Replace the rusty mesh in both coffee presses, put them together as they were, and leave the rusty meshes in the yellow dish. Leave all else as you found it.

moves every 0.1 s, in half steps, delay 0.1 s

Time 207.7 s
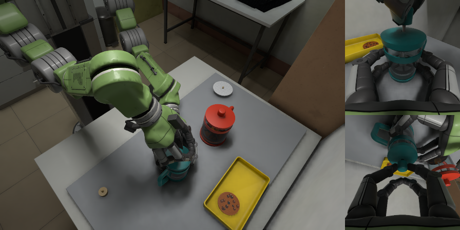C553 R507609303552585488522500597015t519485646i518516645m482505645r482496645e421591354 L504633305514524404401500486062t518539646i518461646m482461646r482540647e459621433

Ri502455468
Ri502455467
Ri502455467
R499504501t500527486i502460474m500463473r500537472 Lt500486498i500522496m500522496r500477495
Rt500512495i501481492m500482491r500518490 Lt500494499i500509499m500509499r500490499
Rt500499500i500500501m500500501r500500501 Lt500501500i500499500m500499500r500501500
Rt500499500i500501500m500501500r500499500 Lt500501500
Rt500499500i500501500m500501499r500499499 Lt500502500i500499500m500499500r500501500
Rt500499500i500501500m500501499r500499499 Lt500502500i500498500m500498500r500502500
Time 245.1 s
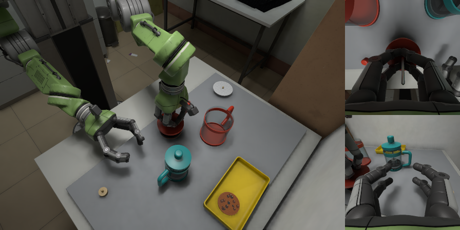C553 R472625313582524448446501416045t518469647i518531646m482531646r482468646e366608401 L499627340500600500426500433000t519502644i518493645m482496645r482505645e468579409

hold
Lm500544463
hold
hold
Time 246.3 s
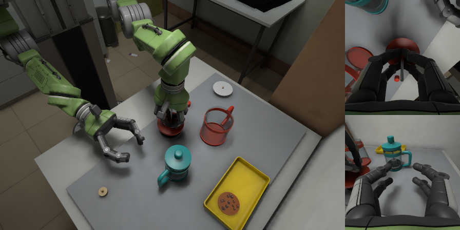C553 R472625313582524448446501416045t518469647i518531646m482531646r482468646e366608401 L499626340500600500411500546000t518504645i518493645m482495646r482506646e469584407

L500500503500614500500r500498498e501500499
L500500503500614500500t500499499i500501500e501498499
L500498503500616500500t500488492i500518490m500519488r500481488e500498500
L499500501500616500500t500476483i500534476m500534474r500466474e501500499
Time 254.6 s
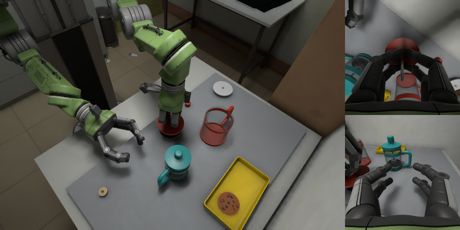C553 R472625313582524448446500416045t518469647i518531646m482531646r482468646e366607401 L499626339500600500545500590003t519515644i518495644m482493643r482512644e469585407

L499498504499616499500t500480490i500526483m500526484r500473485e501500499
L497498503500616500500t500470481i500538468m500539469r500460471e501498499
L499500501500616500500t500477486i500530476m500531477r500468478e503500497
L500500503500614500500t500484491i500522485m500522485r500477486e503502497
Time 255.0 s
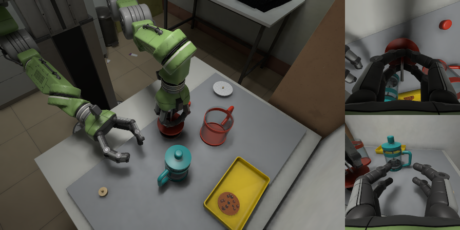C553 R472625313582524448446500416045t518469647i518531646m482531646r482468646e366607401 L499626340500600500594500533000t519510642i518500641m482498641r482508641e469585407

L500498503500614500500t500491495i500514492m500514492r500485492e501500499
L500498503499616499500t500498499i500505498m500505498r500494498e501500499
L499498501499616499500t500505502i500495503m500495502r500504502e501500499
L497498503500614500500t500506502i500492504m500492503r500507503e501500499
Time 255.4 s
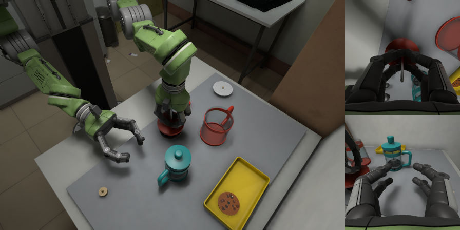C553 R472625313582524448446501416045t518469647i518531646m482531646r482468646e366607401 L500626340500600500586500449000t519511642i518500641m482498641r482508642e469585407

L500498503500614500500e501502499
L500500503499614499500t500495498i500506497m500506497r500494497
L499500501499614499500t500480491i500526483m500527484r500473485
L499508504500586500500t500470482i500539468m500539469r500460471
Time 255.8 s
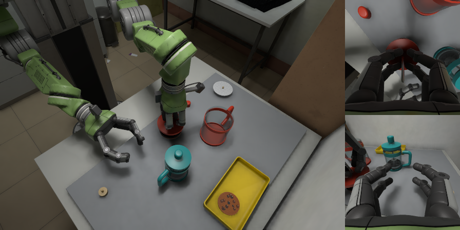C553 R472625313582524448446501416045t518469647i518531646m482531646r482468646e366607401 L499626340500600500516500401005t519515644i518494644m482492643r482513644e469586407

L500518506500538500500t500477486i500530476m500531477r500469478
L500520503500478500500t500484491i500522485m500522485r500477486
L500512503500422500500t500491496i500514492m500514492r500486493
L500510506501392501500t500480488i500528478m500529479r500471480
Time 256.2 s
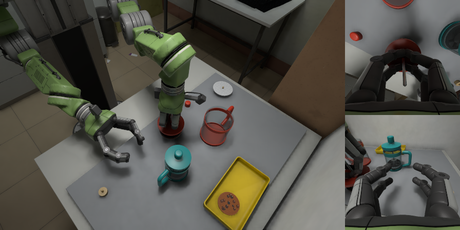C553 R472625313582524448446501416045t518469647i518531646m482531646r482468646e366607401 L499628340500600499486499401000t518509641i518500641m482498641r482507641e469589407

L501512504501384501500t500476485i500533472m500533473r500466475
L500512503501382501500t500475485i500534472m500534474
L499510504501382501500i500534473r500465476
L500510506501382501500t500475486m500534474
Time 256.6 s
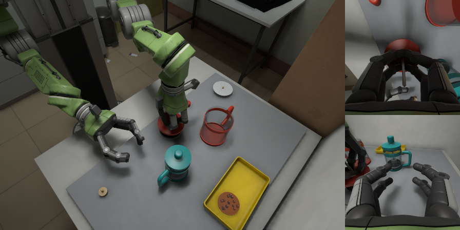C553 R472625313582524448446501416045t518469647i518531646m482531646r482468646e366607401 L499628340501600499572499430000t518509641i518500641m482498641r482507641e468583409

L500510506501382501500i500535473m500535474e500488503
Re500502500 L500510506501382501500t500474486r500464476e501490501
L499512504500382503500e503498500
L499512504500382503500t500474485i500536471m500536473r500464475e503504500
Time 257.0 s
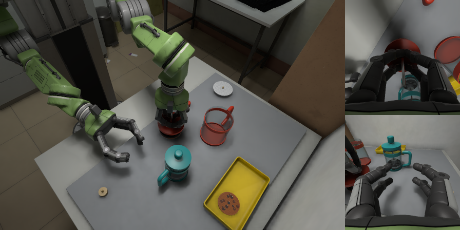C553 R472625313582524448446501416045t518469647i518531646m482531646r482468646e366607401 L499628340501600500600499499000t518508642i518499642m482498641r482507642e468580409

L499512504500382503500m500536472r500463474e501504499
L500514503501382501500i500537471m500537472e501504499
L500514503501382501500t500474484e501508499
L499514504500382503500i500538470m500537471e503508500
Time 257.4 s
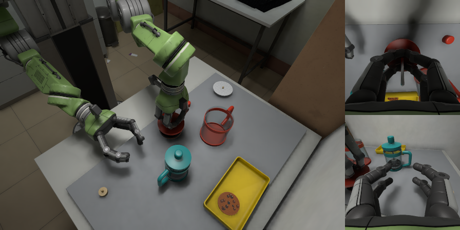C553 R472625313582524448446501416045t518469647i518531646m482531646r482468646e366608401 L500628340501600500556500583000t518508642i518499643m482498642r482507643e468580409

L499514504500380503500e501506501
L500514506501380501500e501508501
L500514506500382500500e501510501
L499514504500382500500e500508503
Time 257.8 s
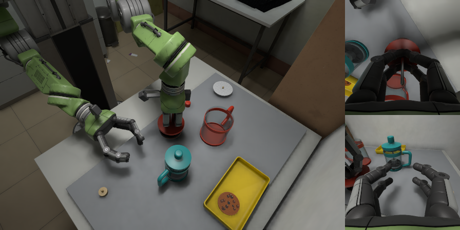C553 R472625313582524448446501416045t518469647i518531646m482531646r482468646e366608401 L499628340500600500482500598000t518508643i518499643m482498643r482507643e468580409

L499514504501382501500e500508500
L501514504501382501500e500508500
L501514504500382500500e500506503
L499514504500382500500e499508501
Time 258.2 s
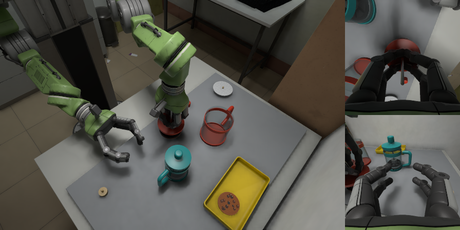C553 R472625313582524448446501416045t518469647i518531646m482531646r482468646e366608401 L499628340500600500413500550000t518508643i518499643m482498643r482507643e468580409

L499514504501382501500e500510500
L500514506501382501500e500504500
L501514504503382500500e500504500
L500504503503412500500
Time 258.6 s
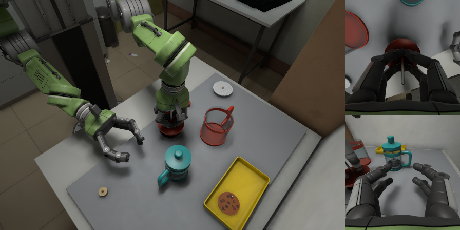C553 R472625313582524448446501416045t518469647i518531646m482531646r482468646e366608401 L499628340500600499406499465000t518508643i518499643m482498643r482507643e468580409

L499490504501460499500
L500484503
L500488503500498500500r500462472
hold
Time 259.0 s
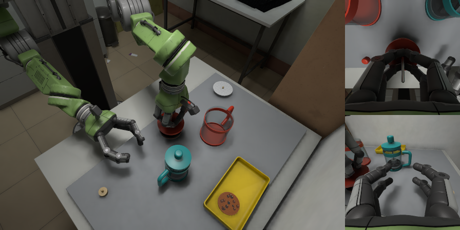C553 R472625313582524448446501416045t518469647i518531646m482531646r482468646e366608401 L500626339500600500427500432000t518509643i518500643m482499642r482508643e468578409

L497498503
hold
hold
hold
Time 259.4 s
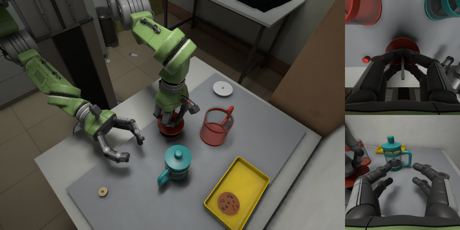C553 R472625313582524448446501416045t518469647i518531646m482531646r482468646e366608401 L499626340500600500427500432000t518509643i518500643m482499642r482508643e468577409

Lt500477487i500532476m500531477r500467478
Lt500483491i500524483m500524484r500475485
Lt500490495i500516490m500516491r500483491
Lt500496498i500507496m500506496r500493496
Lt500504501i500497501m500496501r500503501
Lt500504501i500495502m500495501r500504501
hold
Lt500495498i500506497m500506497r500494497
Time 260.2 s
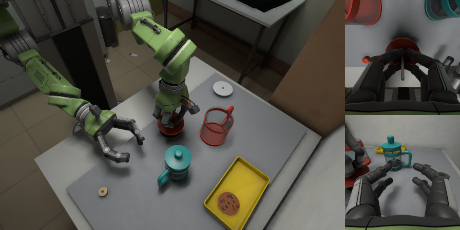C553 R472625313582524448446501416045t518469647i518531646m482531646r482468646e366608401 L499626340500600500427500432001t518513645i518496644m482494644r482511644e468577409

Lt500482491i500525484m500525485r500475486
Lt500471482i500537469m500537471r500462472
L500498503500508500500t500475484i500533473m500533474r500466476
L500498503500548500500t500482490i500524482m500525483r500474484
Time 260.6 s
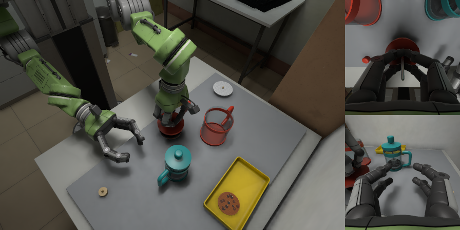C553 R472625313582524448446501416045t518469647i518531646m482531646r482468646e366608401 L499626340500600500426500433000t518509643i518500642m482498642r482508642e468577409

L500500503500590500500t500489494i500516490m500516490r500483491
Re501498499 L500500503500610500500t500496498i500507496m500507496r500492496e503528494
L499500504500614500500t500503501i500498501m500498501r500502501
L499498501500614500500t500506502i500493503m500494503r500506503
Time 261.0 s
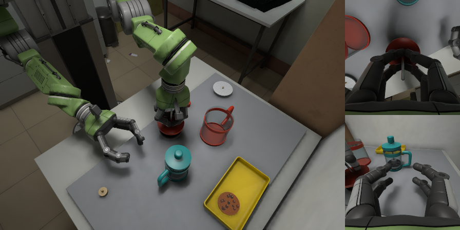C553 R472625313582524448446501416045t518469647i518531646m482531646r482468646e366607401 L499626340500600500400500504000t518511644i518499643m482497642r482509643e469582408

L499498501500614500500m500494502r500506502
L500498503499614501500t500497499i500504498m500504498r500495498e501504499
L500498503499614501500t500481491i500525485m500524485r500475486e501496501
L500500503499614499500t501470482i500538469m500538470r500461472
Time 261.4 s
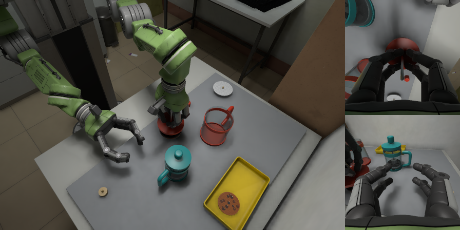C553 R472625313582524448446500416045t518469647i518531646m482531646r482468646e366607401 L500626340500600500431500572000t518513644i518497643m482495643r482510643e469584407

Re501502499 L497502503500616500500t501476485i500531474m500532475r500467476e499502499
L499500501500616500500t500483490i500523483m500524484r500475485
L500498503500614500500t500489494i500515491m500515491r500484491
L500500503500614500500t500496498i500506497m500506497r500493497
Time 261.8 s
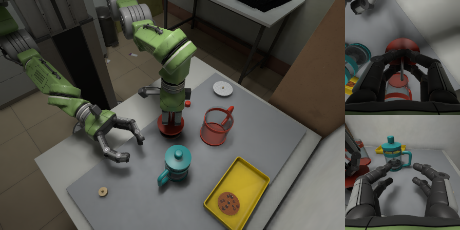C553 R472625313582524448446501416045t518469647i518531646m482531646r482468646e366607401 L499626340500600500511500599000t518510643i518500641m482498641r482508642e469585407

L500498503499614499500t500503501i500496502m500497502r500503501
L500498503499614499500t500506502i500492504m500493503r500507503
L499498501500614500500i500493503
L499498501500614500500t500497499i500504498m500504498r500495498
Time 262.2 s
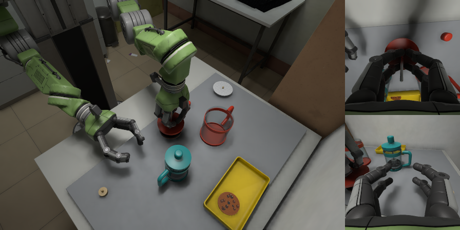C553 R472625313582524448446501416045t518469647i518531646m482531646r482468646e366607401 L499626340500600500589500546005t518516645i518494645m482493644r482514645e469589406

L500500503500614500500t500481491i500525484m500524485r500474486
L500500503500616500500t500470482i500538469m500538470r500461471
L499498501499616499500t500476485i500531475m500532475r500467476
L497500503499614499500t500483490i500523484m500523484r500476485
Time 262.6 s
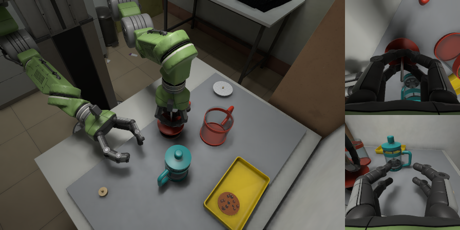C553 R472625313582524448446501416045t518469647i518531646m482531646r482468646e366607401 L500626340499600500596500472000t518510643i518500641m482498641r482508642e470591405

L499500504500614500500t500490494i500514491m500515491r500484491
L500498503500614500500t500497498i500506497m500506497r500494497
L500500503499606499500t500504501i500496502m500496502r500503501
L499512504499566499500t500506502i500492504m500492504r500507503
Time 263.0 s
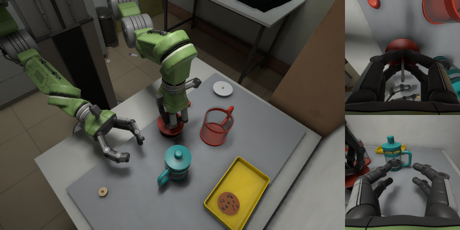C553 R472625313582524448446501416045t518469647i518531646m482531646r482468646e366607401 L500627340500600500532500405000t518512643i518499642m482497641r482509642e470592405

L499522504500514500500m500493503
L500516503500456500500t500497499i500503498m500504498r500496498
L500514506501408501500t500484492i500522486m500523486r500477487
L501514504501386501500t500472484i500536472m500537472r500463474
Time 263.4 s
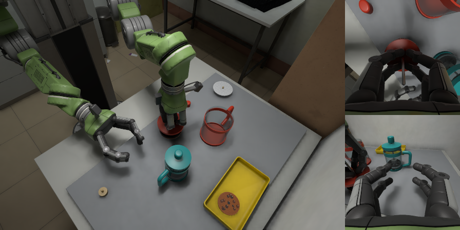C553 R472625313582524448446500416045t518469647i518531646m482531646r482468646e366607401 L499628340500600499554499416000t518511642i518499641m482497641r482508641e470592406

L500512503501382501500t500474485i500534473m500535473r500465475
L499510504501382501500t500474486r500465476
L497510506501384501500i500534473
L497510506500382503500i500535472m500535474r500465476
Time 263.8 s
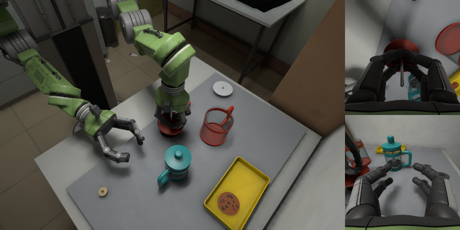C553 R472625313582524448446501416045t518469647i518531646m482531646r482468646e366607401 L500628340501600499597499477000t518508641i518499641m482498641r482507641e469589407

L499512504500382503500r500464476
L499512504500382503500t500475485i500536472m500536473
L497512503500382503500r500464475
L499512501501382501500t500474485m500536472
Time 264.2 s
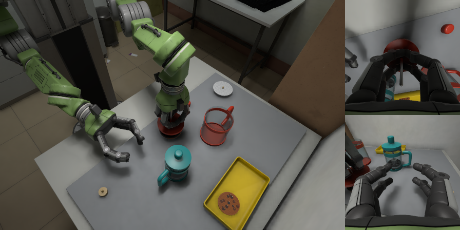C553 R472625313582524448446500416045t518469647i518531646m482531646r482468646e366607401 L500628340501600499580500560000t518508642i518499642m482498642r482507642e468583409

L499512501501382501500i500537471m500537472r500463474e501490501
L500512503500384503500e501506501
L500512503499382501500t500475486i500535473m500535474r500465476e501510501
L500514503500382500500t500479489i500531478m500531479r500469481e500506503
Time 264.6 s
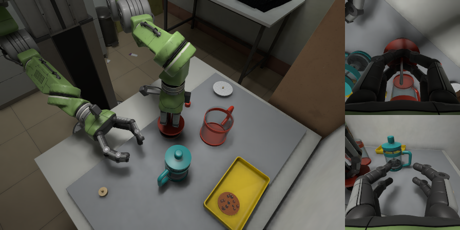C553 R472625313582524448446501416045t518469647i518531646m482531646r482468646e366607401 L500628340500600500495500600000t518508643i518499643m482499643r482508643e468580409

L499514504501382501500t500482492i500526483m500526484r500473486e500506500
L499514504501382501500t500486494i500522487m500521488r500478489e500510500
L500514503500382500500t500490497i500516492m500516492r500484493e500510503
L500514503500384500500t500494498i500511495m500510495r500490496e500508503
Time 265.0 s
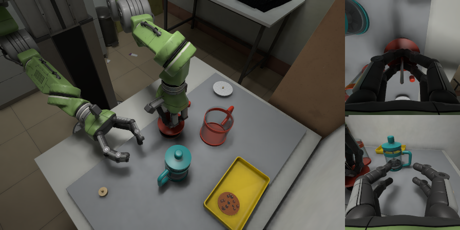C553 R472625313582524448446501416045t518469647i518531646m482531646r482468646e366607401 L499628340500600500427500569000t518509643i518499643m482498643r482508643e468580409

L500516503500382500500t500496499i500507497m500506497r500494498e500510500
L500516503501382501500i500508497m500508497r500492498e500510500
L499516504501382501500t500494498i500510495m500509496r500491497e500506500
L500516503501382501500t500493498i500511494m500511495r500490496e499506501
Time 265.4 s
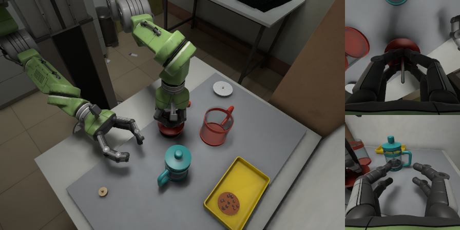C553 R472625313582524448446500416045t518469647i518531646m482531646r482468646e366607401 L499627340500600499401500489000t518510644i518498644m482497644r482508644e468580409

Re500502500 L500514503503390500500t500492497i500512494m500512494r500488495e497500503
L500502503503430500500t500491497i500513493m500513494r500487495
L500488503t500490496i500515492m500515493r500486494
L500486503t500489495i500516491m500516491r500484492
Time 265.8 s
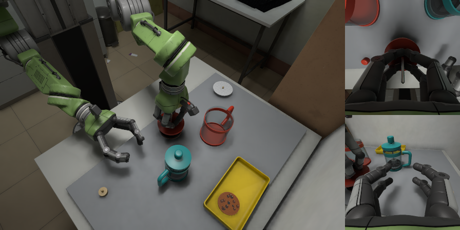C553 R472625313582524448446501416045t518469647i518531646m482531646r482468646e366607401 L499627340500600500426500432000t518510645i518499644m482497644r482508644e468578409

L499490504499498499500t500488494i500518490m500518490r500482491
Lt500487494i500519489m500519489r500481490
Lt500486494i500520489m500520489r500480490
Lt500485493i500521488m500521488r500479489
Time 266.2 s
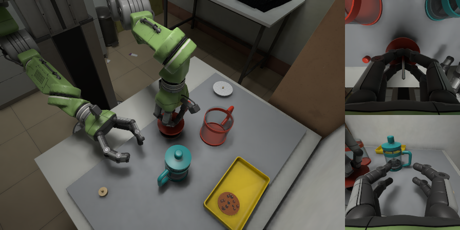C553 R472625313582524448446501416045t518469647i518531646m482531646r482468646e366607401 L499626340500600500427500432000t518509645i518499644m482498644r482508644e468577409

Li500522486m500522487r500478488
L500500500500516500500t500489494i500516490m500516490r500483491
L499500501500546500500t500510501i500491501m500491501r500506501
L500500503500572500500t500532503i500460504m500461504r500534503
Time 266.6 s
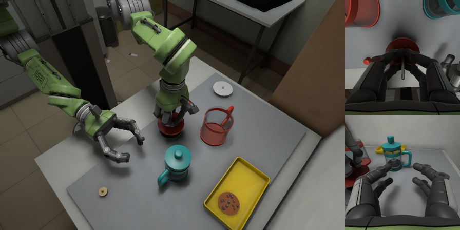C553 R472625313582524448446501416045t518469647i518531646m482531646r482468646e366607401 L499626340500600500421500439000t518510645i518499644m482498644r482508644e468577409

L500498503500590500500t500539502i500451503m500451502r500544502e503520494
L500498503500600500500t500532500i500458501
L499500501500602500500i500478498m500479498
L499498501500602500500r500506499
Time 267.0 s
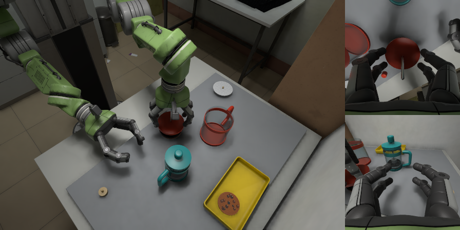C553 R472625313582524448446500416045t518469647i518531646m482531646r482468646e366608401 L499626340500600500400500504080t518549647i518453648m482452647r482548647e468581408

L497500503500602500500
L499498504500602500500t501500500i500500499m500499500e500504500
L500498503500602500500t500499500i500501500m500501500
L499500501500602500500e501502499
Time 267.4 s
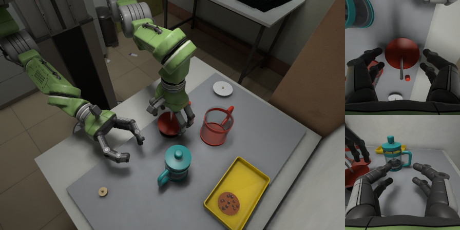C553 R472625313582524448446501416045t518469647i518531646m482531646r482468646e366608401 L499625340500600500432500573087t519552647i518449646m482448646r482551647e469583408

L499500501500604500500m500501500
Re501502499 L500498503500604500500e500498500
L500500503500602500500
Re501502499 L500498503500594500500e500498500
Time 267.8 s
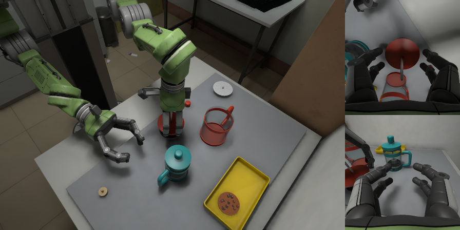C553 R472625313582524448446501416045t518469647i518531646m482531646r482468646e366608401 L499626340500600500504500600086t518551647i518449647m482449646r482551647e469584407

L499498504500582500500
L499498504500558500500
L499500501500528500500
hold
